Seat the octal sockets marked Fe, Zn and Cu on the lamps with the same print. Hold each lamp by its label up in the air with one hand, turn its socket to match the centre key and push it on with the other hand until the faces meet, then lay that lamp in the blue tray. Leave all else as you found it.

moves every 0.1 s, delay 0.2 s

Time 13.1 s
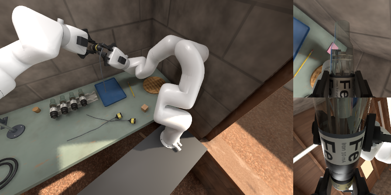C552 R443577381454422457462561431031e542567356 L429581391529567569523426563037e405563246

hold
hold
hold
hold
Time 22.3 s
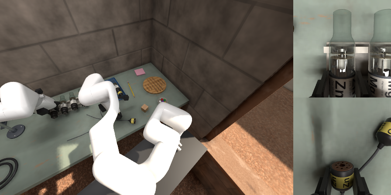C552 R455657335520598492548483414031e489627253 L356654341484595526586500551037e397557233

R497480503503489512500e509494493 L508475504501500497500
R496484505503487514500e517485488 L514478506501501496500
R495487507503487515500e519482488 L519479509501501495500
R495487508504487515500 L526484512501501494500
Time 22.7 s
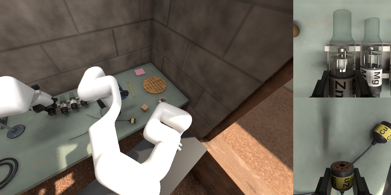C552 R454649335513599495556489418031e491623252 L357646341485595527586499550037e399556230

R494488508504487515500 L532487515502501494500
R493487507504487515500 L534489515502501494500
R493487508503487516500 L534490515502501494500
R493487508504487516500 L534489516502501493500
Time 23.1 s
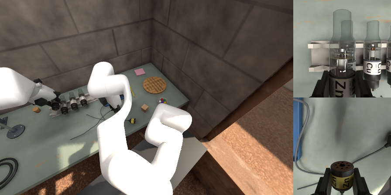C552 R452642338491600501572507431031e497618248 L367638346493595529587491549037e400556229

R494487508504487515500e505496498 L535489516502502493500
R494487507504487515500e504495498 L535490515502502493500
R494487508504487515500e503492500 L534489515502501494500
R494487508503487516500e503488501 L534490515502501493500
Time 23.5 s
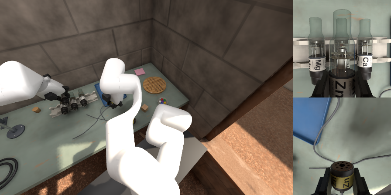C552 R449637341470595502580526446031e499615247 L380634352502595532586482547037e401556231

R494487507503486516500e502486502 L535489516502501493500
R494486507503486516500e501484503 L533489516502501493500
R494487508503487515500e499483505 L534489516502501494500
R494487507504487515500 L535489515502501494500
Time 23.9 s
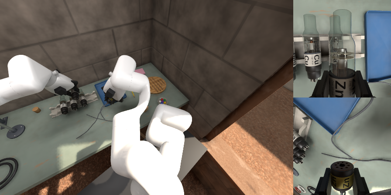C552 R447632344450587499581546463031e500611247 L394630358511593534585473546037e402557233

R494487507504487515500 L535489515502501494500
R495486507503487515500 L534489515502501493500
R494486508503487515500 L535489516502502493500
R495486508503487516500e494473517 L533490515502502494500
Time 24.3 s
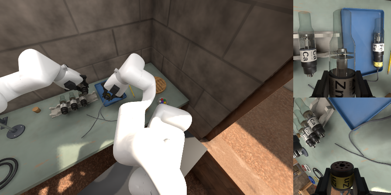C552 R444627347434575492575563481031e500603250 L408626364519591536583465544037e403558237

R494486507503487515500e494474519 L531490515502501494500
R495487507503487515500e495473521 L529491513502501494500
R495488506503488514500 L524493510501501495500
R496491504502491511500 L515495507501500497500
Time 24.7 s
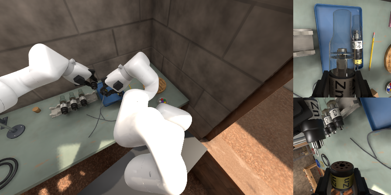C552 R442621350423561482562578496031e498592256 L421621370528588538580457541037e403561241

R497493503501494507500 L511495505501500498500
R499497501501497503500 L507499502
hold
R500500500500500500500
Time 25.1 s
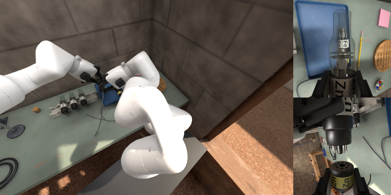C552 R440617352417549473549587506031e497583263 L429620373533586538578453540037e404562244

hold
hold
R500502504502498501500
R500503508503497502500
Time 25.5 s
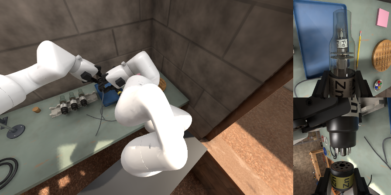C552 R440617352417548473548587507031e497583264 L429619374533586539578452540037e404562244

R499503509
R498501507501499501500
R497501506501500500500 L501500500
R498500507 L502500499
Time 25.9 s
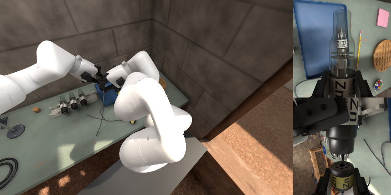C552 R440618354417548472547588510031e496580267 L429619374533586539578452540037e404562244

R498500507501501500500e495500504 L504501498499501500500
R498500509501502500500e495500505 L505501497
R498500511e495500505 L507503496498502499500
R499498512501503501500 L510502494
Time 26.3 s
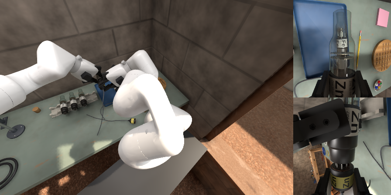C552 R439618357417548472547588511031e495579269 L429619373533586539578452540037e404562244

R499498513 L513503492498503499500
R500498514502504501500 L516503490497504499500
hold
L513503491
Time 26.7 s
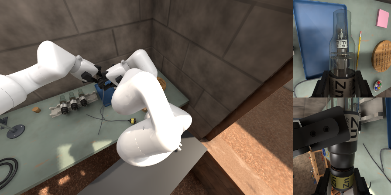C552 R439619359417548472547588511031e494579271 L429620374533586539578452541037e404562244

R500498507502503501500 L510502493498503499500
R499498504501501501500 L505501495499502500500
R499499500500500501500 L500500497500501500500
R499500498500499500500 L497499499500500500500
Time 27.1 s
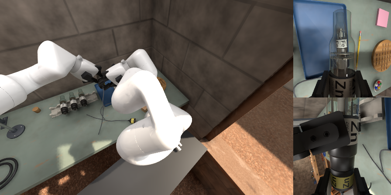C552 R439619359417548472547588511031e494578271 L430619374533586539578452540037e404562244

R499500498 L497499500
hold
hold
hold
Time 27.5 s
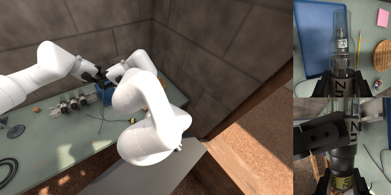C552 R438619359417548472547588511031e495578271 L429619374533586539578452540037e404562244

R500501498500499500516
hold
hold
R501500500
R502499501
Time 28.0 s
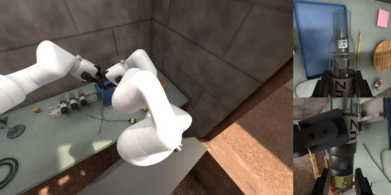C552 R438619358417548472547588511045e495578271 L429619374533586539578452540037e404562244

R507497503
R513495505500501500500e498499503 L500500500
R523497509499504498500e496501503 L501504502500499502500
R531504513498507495500e494503503 L502510505499498505500
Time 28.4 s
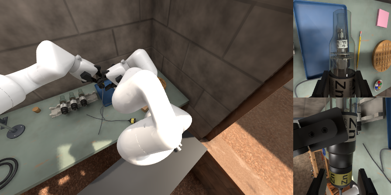C552 R439618359417548472547588512047e495578272 L429619374533586539578452540037e404562244

R535515517498511492500e492507501 L505520510497497510500
R535525517498514489500e490512497 L506528514496496514500
R534531517498516488500e488516495 L507534517495496517500
R534532518497516488500e488516497 L508536518496495518500
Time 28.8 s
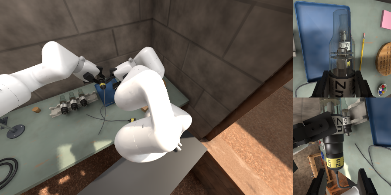C552 R450620363417552478552585505047e493579273 L429623376527589538580458542037e405564247

R533532517497517488500e487517497 L508536518496495518500
R531530516498517488500e488519496 L508538515496496516500
R526524512498517487500e490523491 L506539512497497512500
R520516508498516487500e492527486 L505540508499498507500
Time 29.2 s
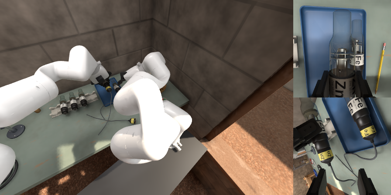C552 R462631369423563492563577491047e488585271 L432635382506594533584477549037e412573258

R512508502498516487500e496532480 L503535504500499504500
R507503499498517488500e499535478 L502528502
R505499497498517488500e501536479 L501518501
R504499496498517488500e501534483 L501511501500500499510
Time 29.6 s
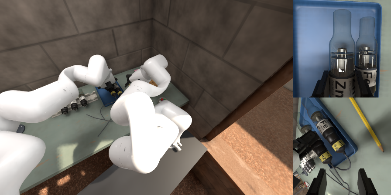C552 R472640374436576508572563471047e485595267 L434652386491595530585491553037e417581265

R504499496498515488500e501530487 L501504500500500499507
R503499496498514489500e501525491 L500501500500500500500
R503499498498511492500e500517495
R502500498498508494500
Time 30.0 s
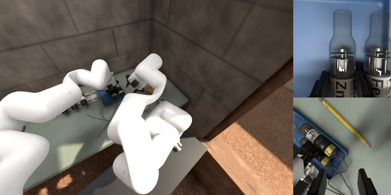C552 R474639372452586518572550452047e485609259 L435657387491595530585491553044e418583266

L500501500
R500500500
R500500500500500500500
hold
